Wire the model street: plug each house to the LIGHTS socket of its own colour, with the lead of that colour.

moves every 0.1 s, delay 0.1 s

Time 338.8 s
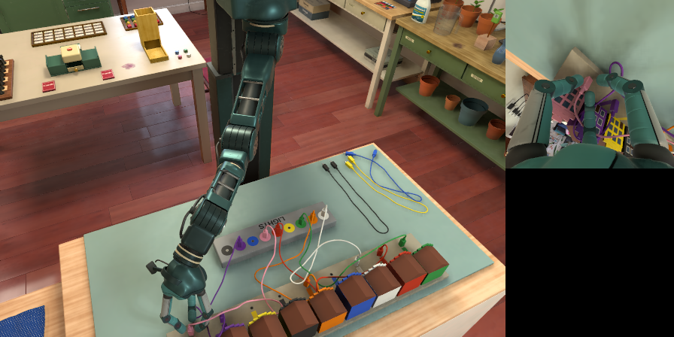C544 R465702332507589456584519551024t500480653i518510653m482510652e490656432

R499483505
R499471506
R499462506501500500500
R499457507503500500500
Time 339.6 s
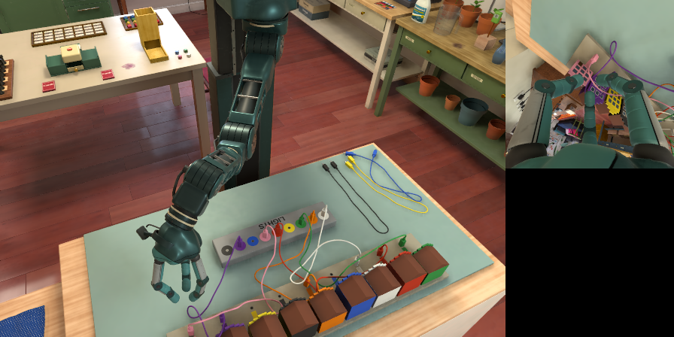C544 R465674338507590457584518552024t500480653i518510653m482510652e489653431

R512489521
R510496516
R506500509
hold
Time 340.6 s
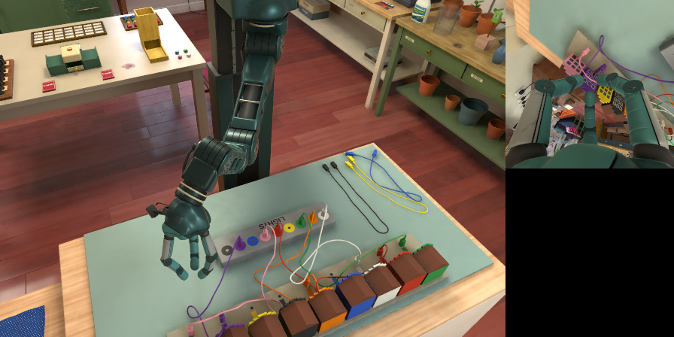C544 R469670347507590456584519551024t500480653i518510653m482510652e491660433

Re500498503
Re501497503
Re501497503
Re501496504
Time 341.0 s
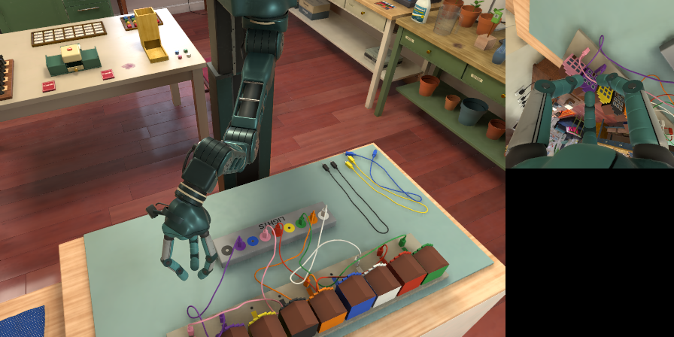C544 R469670347507590456584519551024t500480653i518510653m482510652e491659434

Re501494505
Re501493506
Re501493506
Re501492506
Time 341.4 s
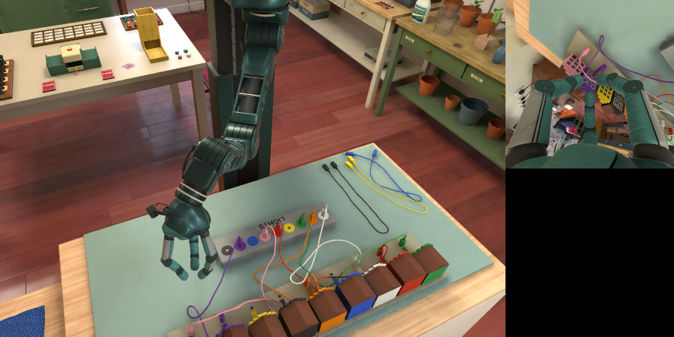C544 R469670347507590456584519551024t500480653i518510653m482510652e491657436

Re501491506
Re501490506
Re501490506
Re501490506
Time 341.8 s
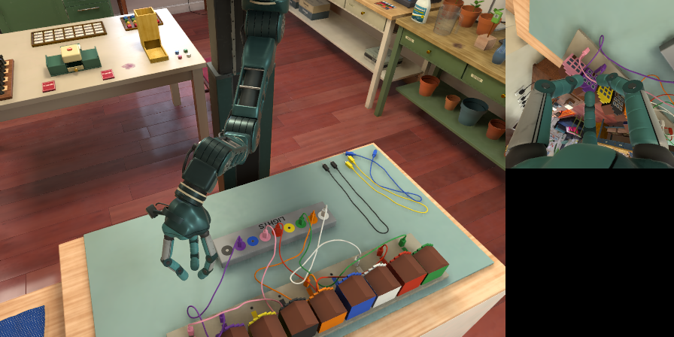C544 R469670347507590456584519551024t500480653i518510653m482510652e492653438

Re501490506
Re501489506
Re501488506
Re501488506
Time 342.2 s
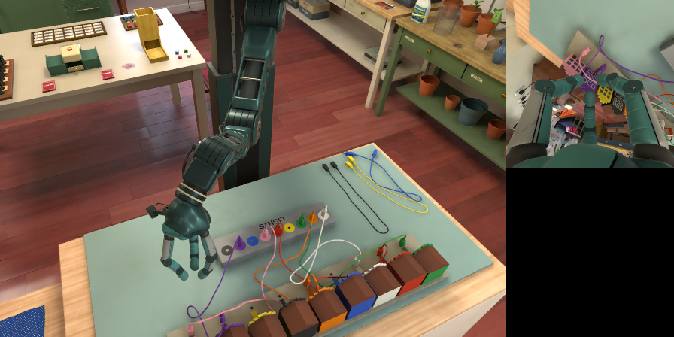C544 R469670346507590456584519551024t500480653i518510653m482510652e492648440

Re501488506
Re501487505
Re501487505
Re501486505
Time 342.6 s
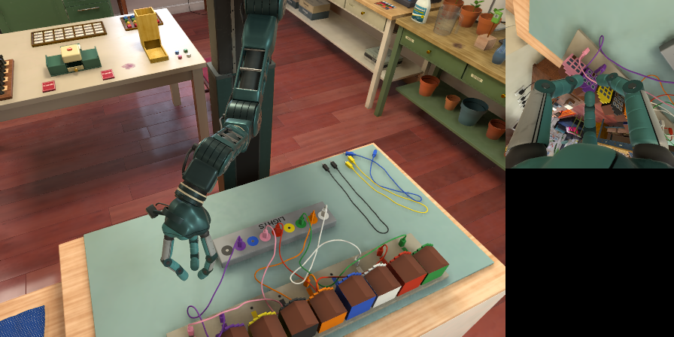C544 R469670347507590456584519551024t500480653i518510653m482510652e493643442

Re501486505
Re501485505
Re501485504
Re501485504
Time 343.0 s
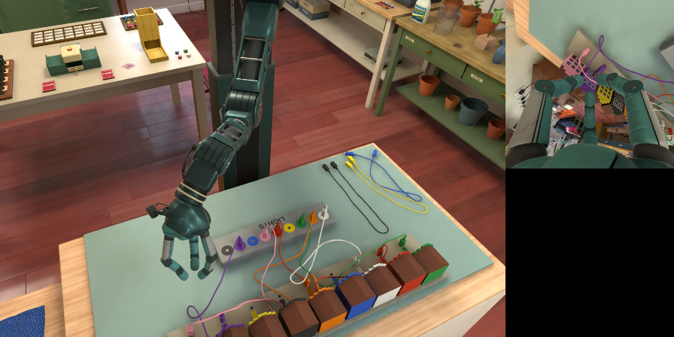C544 R469670347507590456584519551024t500480653i518510653m482510652e493636444

Re501485503
Re500485503
R500499500e500488502
Re500491502
